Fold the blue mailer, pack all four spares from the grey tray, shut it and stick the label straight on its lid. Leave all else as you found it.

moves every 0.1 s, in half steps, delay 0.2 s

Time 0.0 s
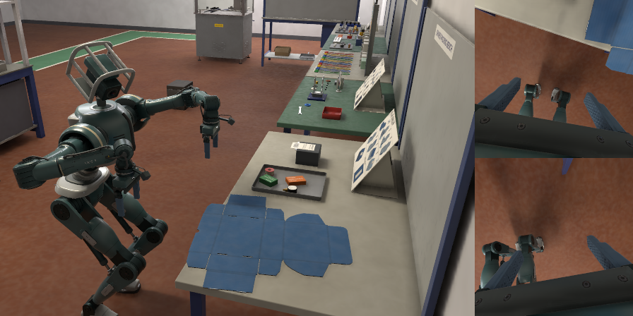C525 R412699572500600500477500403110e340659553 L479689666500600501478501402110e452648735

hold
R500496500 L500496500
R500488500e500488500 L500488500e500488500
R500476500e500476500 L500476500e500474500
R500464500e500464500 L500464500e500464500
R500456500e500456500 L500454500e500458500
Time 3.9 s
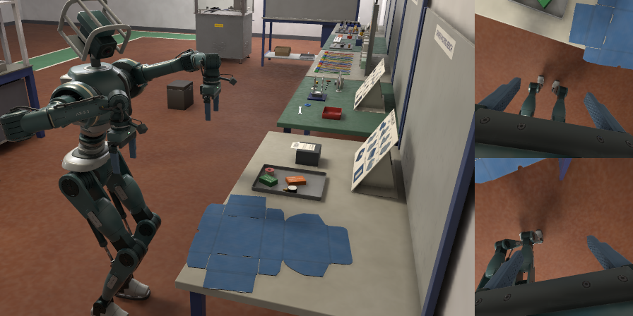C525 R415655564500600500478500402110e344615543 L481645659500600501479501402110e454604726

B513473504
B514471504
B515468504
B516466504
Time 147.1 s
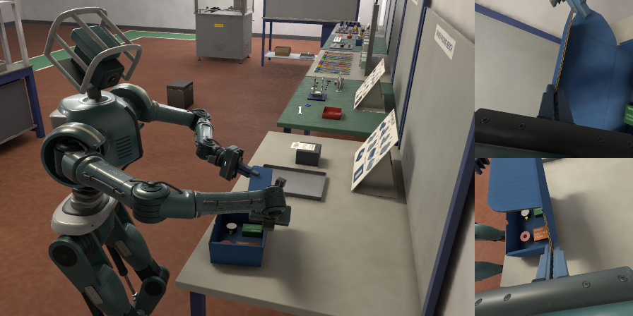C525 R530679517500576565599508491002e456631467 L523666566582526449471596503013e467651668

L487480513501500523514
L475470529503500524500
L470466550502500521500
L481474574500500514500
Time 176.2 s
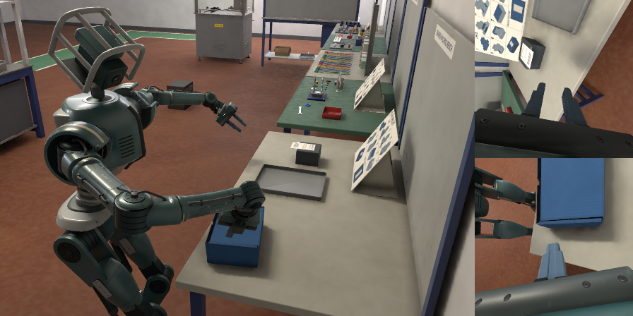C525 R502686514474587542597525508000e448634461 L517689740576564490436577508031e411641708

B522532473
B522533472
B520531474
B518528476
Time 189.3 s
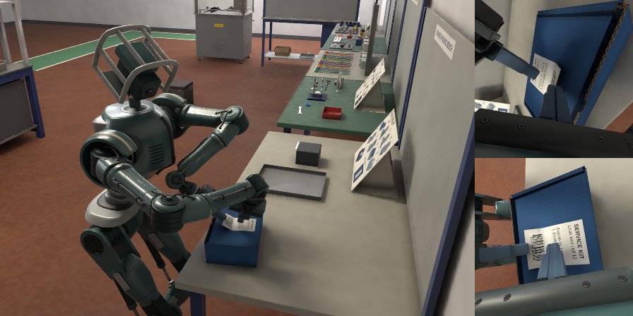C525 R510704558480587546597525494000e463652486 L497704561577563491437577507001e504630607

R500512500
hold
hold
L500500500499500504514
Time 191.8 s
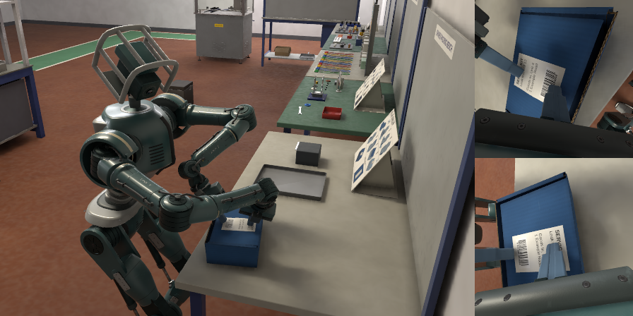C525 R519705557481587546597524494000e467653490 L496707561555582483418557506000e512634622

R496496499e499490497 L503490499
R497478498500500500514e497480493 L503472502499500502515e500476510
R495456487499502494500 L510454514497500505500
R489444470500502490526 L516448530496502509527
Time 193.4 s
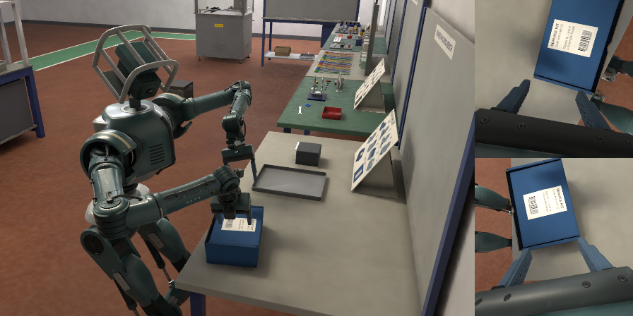C525 R504681522516589543598489486080e427641464 L514683593515594469402518508080e506627687

R494494484 L509494516498502506500
hold
R500500500500500500500
hold
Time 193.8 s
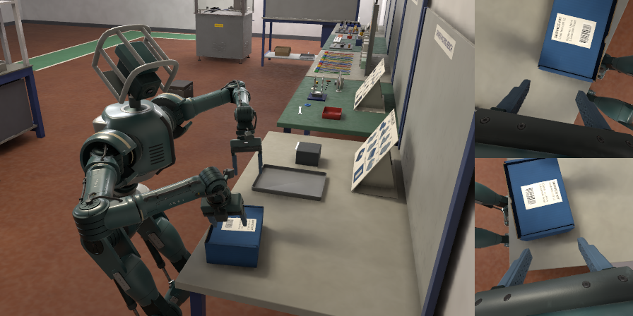C525 R502679516521588542598484485080e422641463 L517680599507594466401511510080e504629692

R500500500
hold
hold
hold
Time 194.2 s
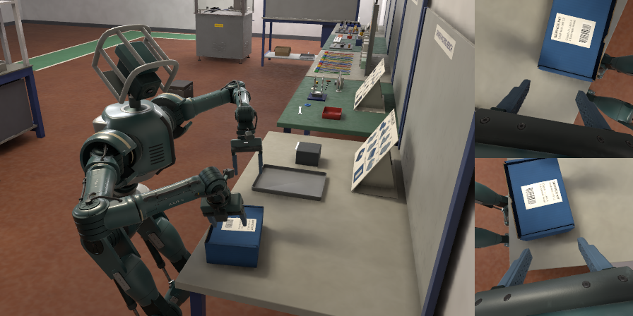C525 R502679516521588542598484485080e422641463 L517680599507594466401511510080e504629692

hold
hold
hold
hold
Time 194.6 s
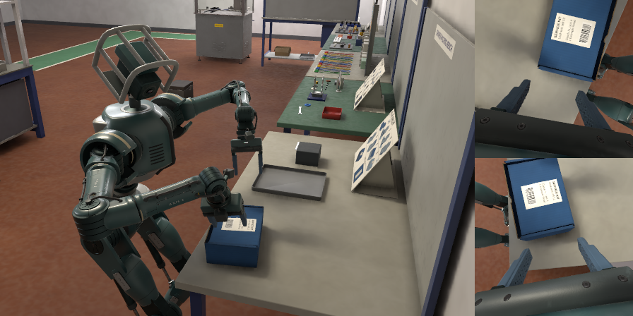C525 R502679516521588542598484485080e422641463 L517680599507594466401511510080e504629692

hold
hold
hold
hold
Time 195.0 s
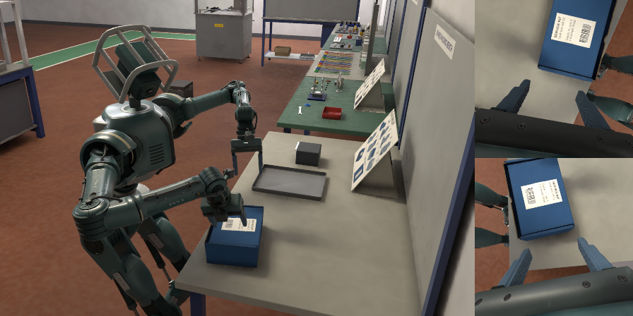C525 R502679516521588542598484485080e422641463 L517680599507594466401511510080e504629692

done
